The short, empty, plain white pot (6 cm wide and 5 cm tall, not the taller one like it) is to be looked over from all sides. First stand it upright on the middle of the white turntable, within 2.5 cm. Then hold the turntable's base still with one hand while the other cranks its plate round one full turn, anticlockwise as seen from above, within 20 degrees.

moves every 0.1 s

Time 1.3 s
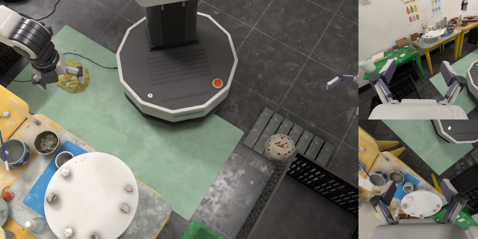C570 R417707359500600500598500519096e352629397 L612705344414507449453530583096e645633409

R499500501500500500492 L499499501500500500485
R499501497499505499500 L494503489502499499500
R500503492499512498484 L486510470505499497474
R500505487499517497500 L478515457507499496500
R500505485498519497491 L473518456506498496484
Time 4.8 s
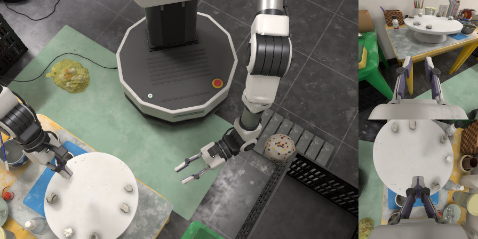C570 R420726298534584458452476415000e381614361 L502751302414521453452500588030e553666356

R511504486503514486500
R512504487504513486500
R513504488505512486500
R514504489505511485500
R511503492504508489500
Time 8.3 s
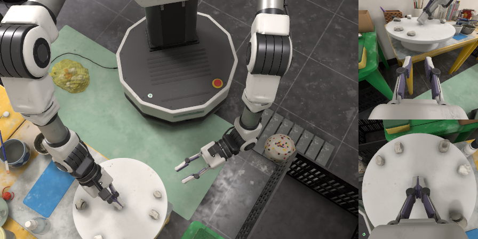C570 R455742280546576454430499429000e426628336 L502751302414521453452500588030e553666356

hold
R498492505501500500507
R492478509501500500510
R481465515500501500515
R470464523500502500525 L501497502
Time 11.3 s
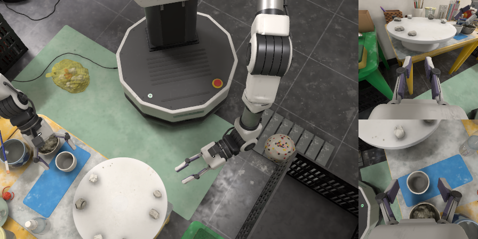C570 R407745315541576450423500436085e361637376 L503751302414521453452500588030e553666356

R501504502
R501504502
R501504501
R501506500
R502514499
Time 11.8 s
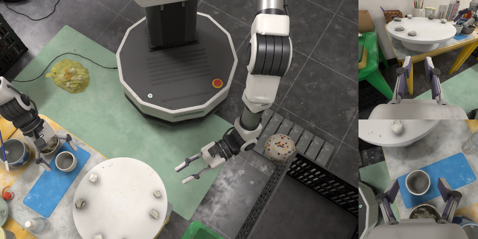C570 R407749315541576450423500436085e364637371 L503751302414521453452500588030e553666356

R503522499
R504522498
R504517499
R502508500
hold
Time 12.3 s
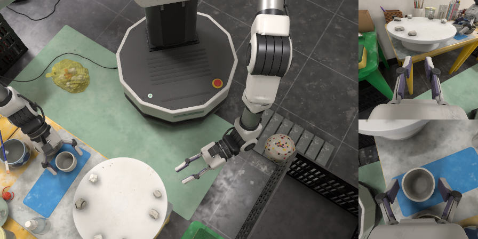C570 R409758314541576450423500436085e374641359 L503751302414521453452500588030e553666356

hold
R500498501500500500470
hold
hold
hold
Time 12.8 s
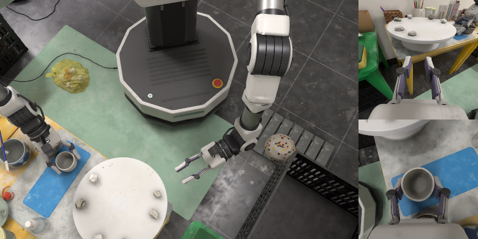C570 R409758314541576450423500436060e374641359 L503751302414521453452500588030e553666356

hold
hold
R501499501500500501493
R501499501500500501504
hold
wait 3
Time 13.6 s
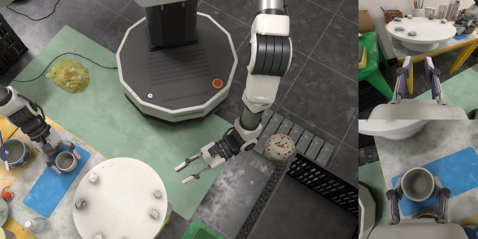C570 R409758314541577451423500436060e374640359 L503751302414521453452500588030e553666356

R501489499
R503477498
R508464496
R513457493
R517454490
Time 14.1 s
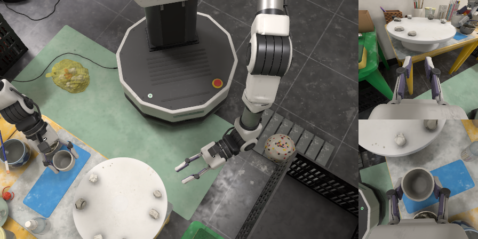C570 R412743311541577451423500436060e368633367 L503751302414521453452500588030e553666356

R520455488
R527462485
R535471480500499499500
R541482474500498500500
R545493471499497500500
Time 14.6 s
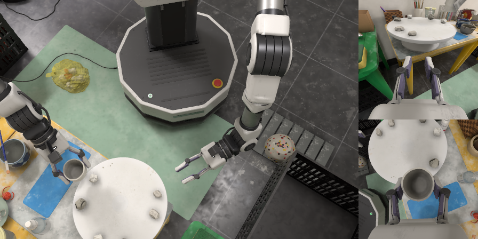C570 R428729299541577452424500435060e382618359 L503751302414521453452500588030e553666356

R547500470499497499500
R547502470
R543503473499498499500
R538503476
R534504479
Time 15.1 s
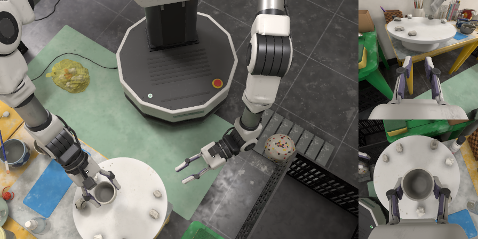C570 R450730284543577453426500432060e415616342 L503751302414521453452500588030e553666356

R529504482 L500499501
R517503489
R506501497
hold
hold
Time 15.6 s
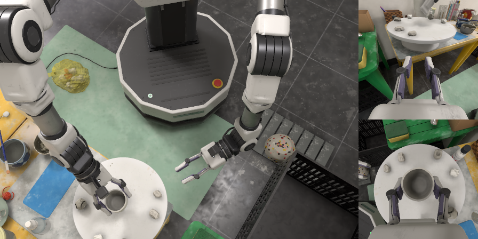C570 R456732280544576452426500432060e425618338 L502751302414521453452500588030e553666356

hold
hold
hold
R500498502
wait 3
R501509501
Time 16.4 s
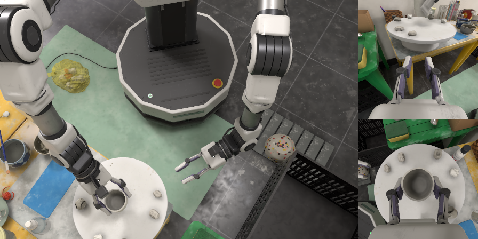C570 R456732280544576453426500432060e425618339 L503751302414521453452500588030e553666356

R501519501
R500519501500500500500
R500511501500500500526
R500504502
R501500502
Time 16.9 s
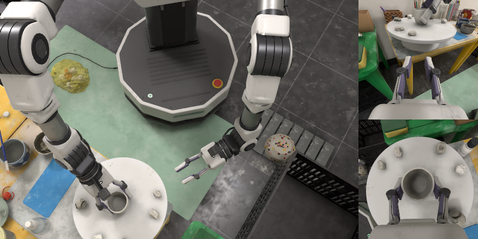C570 R455739280544577453426500432060e426625336 L502751302414521453452500588030e553666356

hold
hold
hold
hold
hold
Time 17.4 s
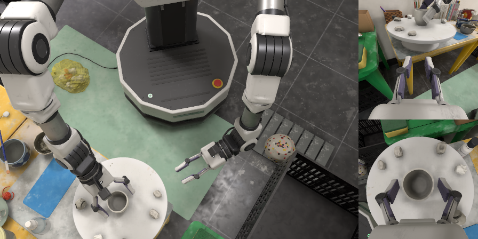C570 R456739280544577453426500432085e427624336 L502751302414521453452500588030e553666356

hold
hold
R493485508 L491504494502504495500
R486472515 L481509487504508491500
R479471517502499502500 L474508485504508492500
R477480515504498504482 L473507485503505495500
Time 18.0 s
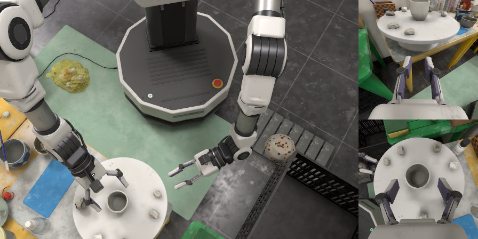C570 R452732284543577453426500432086e419617341 L497754299413529460459500591030e550669357

R476492511506498506500 L473506486
R476499508508498507468 L472505487
R480503505507498507500 L473505489
R485503503506499507484 L474504490
R488503503505499506500 L479503492
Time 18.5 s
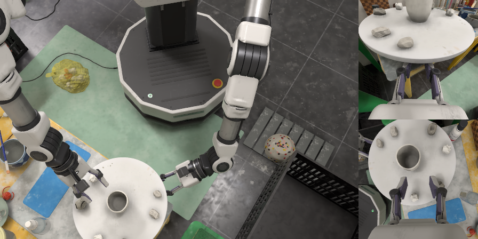C570 R439730288536586464429500429043e411614344 L481757291413533464462500592030e543681362

R489504503504499505465 L485502495
R493511500503499504500 L492504498
R499518496502499503472 L498506500
R505522494 L502507501
R508521494 L502508502
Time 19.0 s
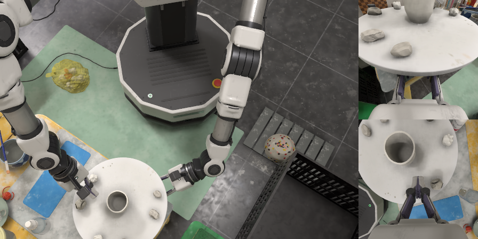C570 R437737286531590470430500428000e414619341 L477759289412532464462500592031e541690366

R505518496
R502514498 L502508502501499498497
R500507499 L502508502501499498508
hold
L502508502
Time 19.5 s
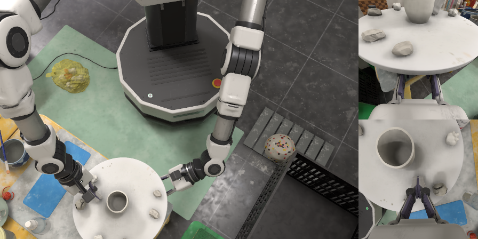C570 R438742285531590469430500428000e417624338 L477759289412530463462500592030e542693367

hold
hold
hold
R500505496
R499505489
R500505481
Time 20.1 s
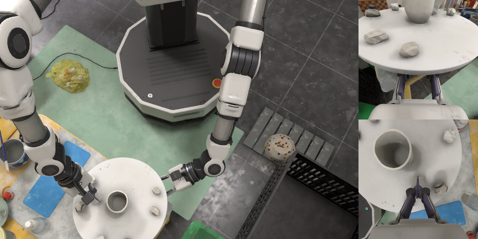C570 R438742283531590469430500428000e417625338 L477759289412530463462500592030e542693367

R502505473
R506505471
R510505471 L502508502501499498490
R515505474
R520505476
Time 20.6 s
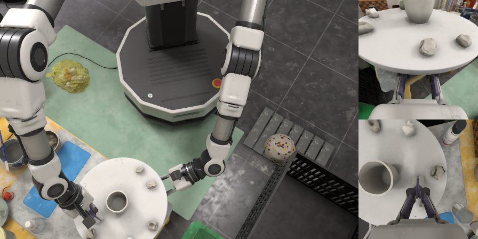C570 R441742269531590470431500428000e424632335 L477759289412530463461500592024e542693367

R524505480 L501508502501500497505
R524505485
R516505492
L500508504
hold
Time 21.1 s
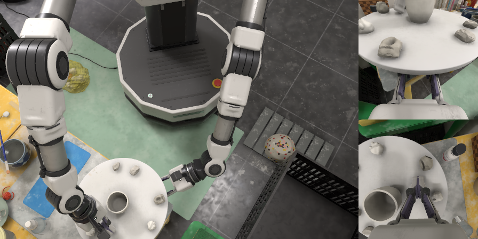C570 R449742262531590469430499428000e432636333 L477759289412531463461500592028e542693367

hold
R500501500 L500500501500500500500
hold
hold
hold
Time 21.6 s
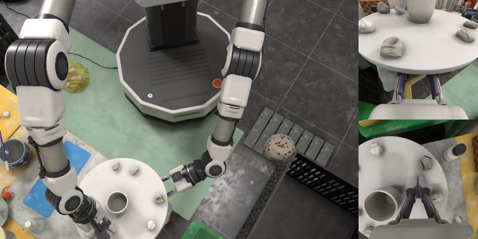C570 R449742262531590470430500428000e432636333 L478759288412530463461500592029e542693367

hold
R500503501 L499505503501500498500
R500506500 L499509504501500497500
R504506498 L499510505501500497500
R509506496
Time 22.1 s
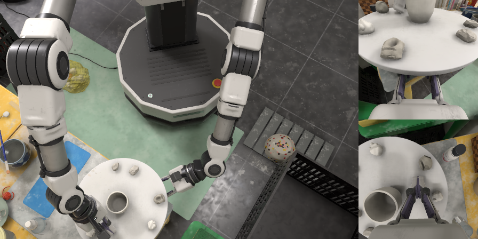C570 R450742262531590469430500428000e433637333 L477759288413532463461500592029e542694368

R519506495 L499510504
R527506497
R530507501
R530506506
R529506512
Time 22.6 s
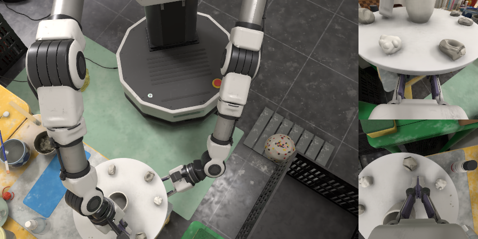C570 R462742261531590469430499428000e442637333 L477759288412531463461500592029e542695368

R527506517
R523506522
R520506525
R515506528
R510506531
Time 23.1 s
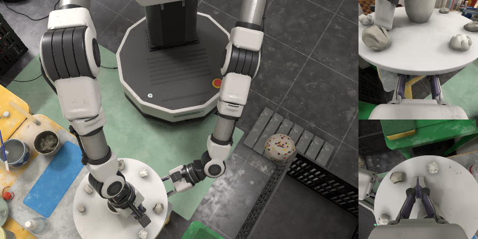C570 R473742270531590468430499428000e450630335 L477759288412531463461500592029e542695368

R504506532
R499506533
R493506532
R488506531
R483507529
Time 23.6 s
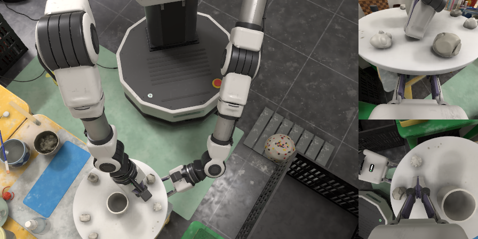C570 R473742287532589468430499428000e450622337 L477759288412531463461500592029e542695368

R478507526
R474507521
R472507517
R470507511
R468507506
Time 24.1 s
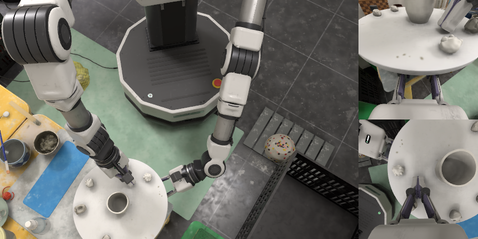C570 R461742297532589469431499428000e437619337 L477759288412531463461500592029e542695368

R468507500
R469507494
R470507488
R473506484
R478506481
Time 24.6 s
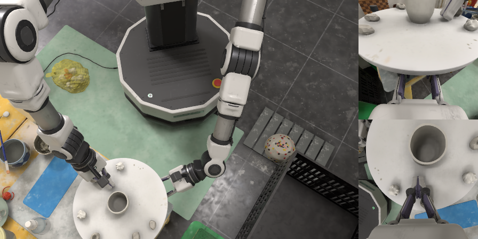C570 R446742293532590469431500428000e421620339 L477759288412531463461500592029e542695368

R482506481
R488506483
R492506488
R496506493
hold
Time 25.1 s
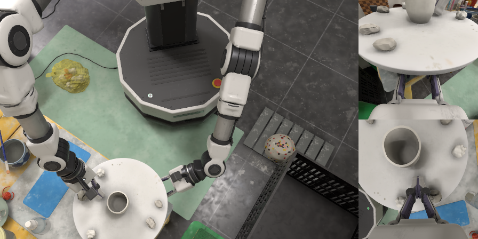C570 R440742287531590469430500428000e418623338 L477759288412531463461500592029e542695368

hold
hold
R499506497
R497506493
R497506492
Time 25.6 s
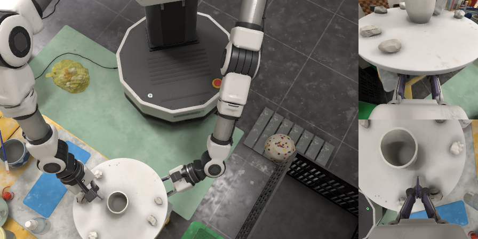C570 R439742285531590469430499428000e418624338 L477759288412531463461500592029e542695368

R497506492
hold
hold
R500506500
hold
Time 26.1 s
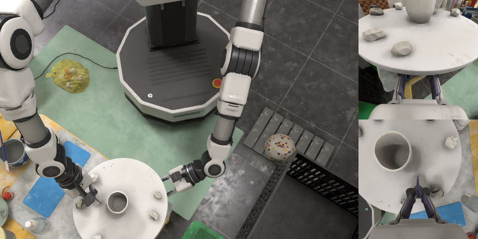C570 R438742283531590469430499428000e418625338 L477759288412531463461500592029e542695368

L499509504501500498505
L501503505
L505497507501500497507
L517494511
L529491514501501498509
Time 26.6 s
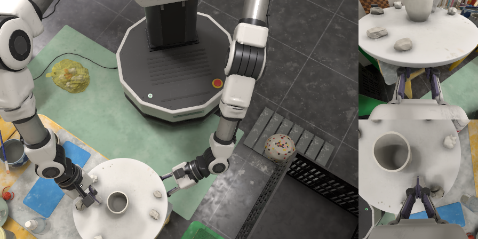C570 R438742283531590469430500428000e418624338 L482758291413533463461501592030e543684363

R500506502 L534492516
L535492517500501500520
L536491517
L536489517500500500540
L537486517500500500540
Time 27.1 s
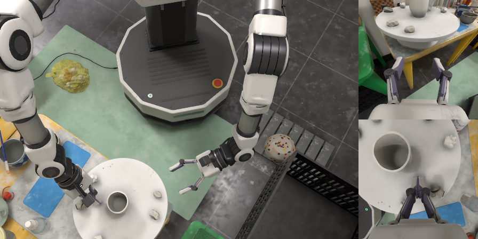C570 R438742283531590469430500428000e418624338 L500753299414533463460501592075e551668357

L536483517501501500531
L523488511
hold
hold
hold
hold
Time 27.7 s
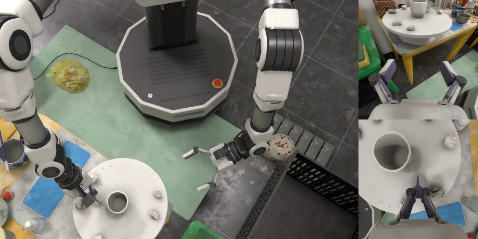C570 R438742283531590469430500428000e418624338 L508750302413534464462500592096e557660355

hold
R498507502
R494508503
R487508504
R480508506
R477508506
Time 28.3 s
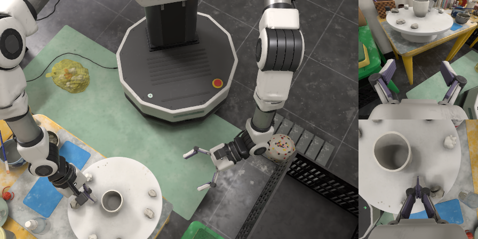C570 R433742284532589469430500428000e413625339 L508750302413534464462500592096e557660355

R476508507 L500500500
R477508507
R477508507
R476508506
R477508506
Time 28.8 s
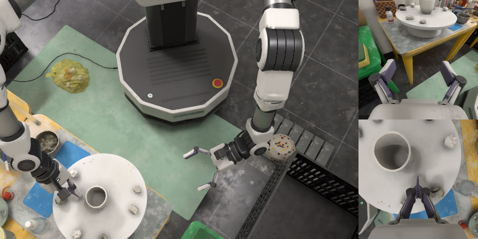C570 R422742287532589469430500428000e403625343 L509750302413534464462500592096e557660355

R482508504
R489508503
R494508502
hold
hold
hold
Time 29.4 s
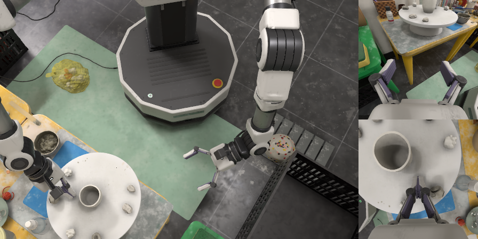C570 R418742287532589469430500428000e399626345 L509750302413534464462500592096e557660355

R497497504
R495485506
R491471509
R488462513499500499500 L500497502
R486459515496500496500
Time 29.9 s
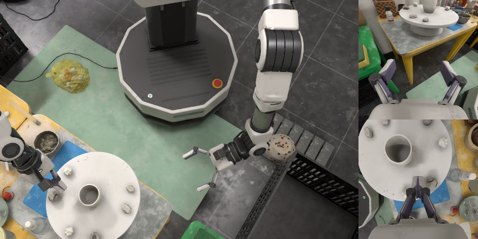C570 R414730291532589468430500428000e390618352 L508749302413534464462500592096e557660355

R486460514493500492540
R487459514491500490540
R489462513491500490540 L500500501
R493474510494500494540
R498489506498499497540 L501500501
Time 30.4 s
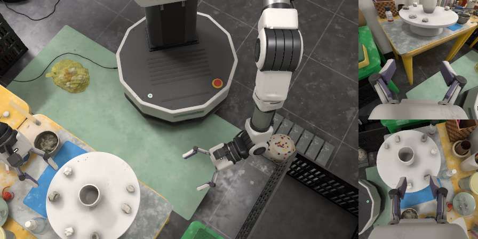C570 R409714297543579456430499429063e366619376 L508749302413534464462500592096e557660355

R501497503500499499540
R501499502500500500522
hold
hold
L501499501
R500498502
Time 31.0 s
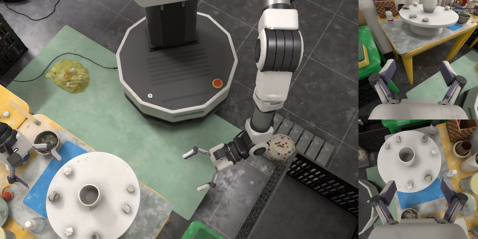C570 R409714296544579457430500428096e366619376 L508750302413534464462500592096e557660355

hold
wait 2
R500497503
R500497504
hold
hold
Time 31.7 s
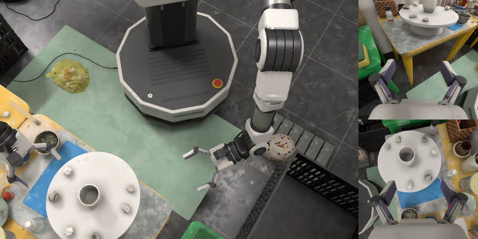C570 R409714297544579457430500428096e365619377 L508750302413534464462500592096e557660355

hold
hold
hold
hold
hold
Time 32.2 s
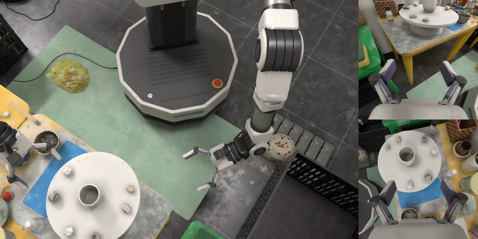C570 R409714297544579457430500428096e365619377 L508750302413534464462500592096e557660355

hold
hold
hold
hold
hold
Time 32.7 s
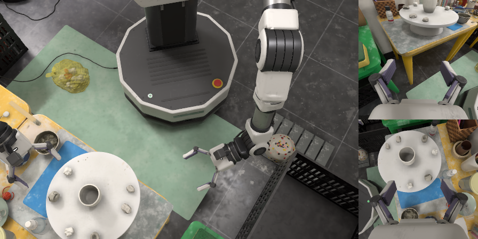C570 R409714297544579457430500428096e365619377 L508750302413534464462500592096e557660355

done
